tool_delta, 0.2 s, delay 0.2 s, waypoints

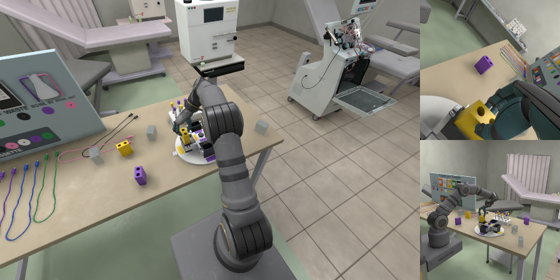R -115 547 522, 0 100 -1, -88 0 -47, 23, tips 12 22 104, 17 57 105, 3 57 105. Base. Camera 672, 0 76 66, 100 0 0

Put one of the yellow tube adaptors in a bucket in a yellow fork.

R500500539500499500498t500499500i500501500m500501500 B500500500
